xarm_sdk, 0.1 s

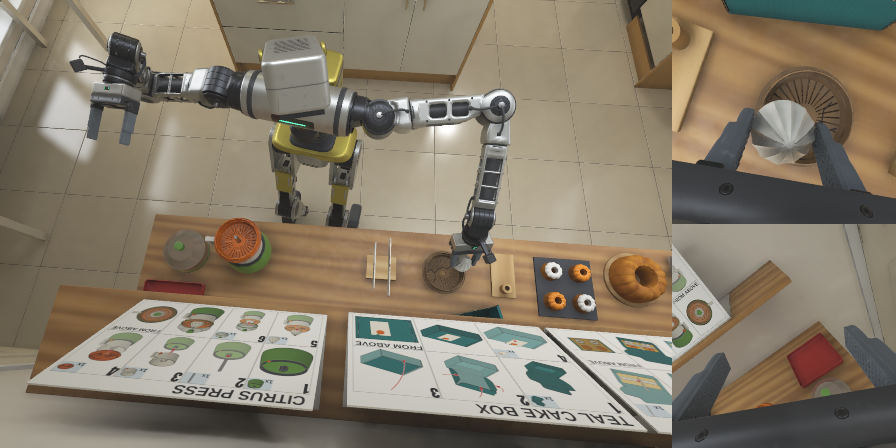R 308 -385 488, 94 2 -33, -9 -94 -32, 110. L 295 577 107, 36 12 -92, 30 -96 0, 56. Base. Camera 627 251 1222, -31 -8 -95, -24 97 0
right.set_servo_cartesian([308.2, -385.1, 488.1, -135.9, -62.7, -46.4])
right.set_gripper_position(850)
left.set_servo_cartesian([294.8, 577.1, 107.5, -179.8, -22.3, 17.1])
left.set_gripper_position(434)
base.move(0.0, 0.0, 0.0)

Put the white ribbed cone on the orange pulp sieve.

right.set_servo_cartesian([308.0, -385.2, 488.1, -135.9, -62.7, -46.4])
left.set_servo_cartesian([309.4, 527.5, 120.0, -179.8, -22.4, 10.1])
left.set_gripper_position(358)
base.move(-0.2, 0.0, 0.0)
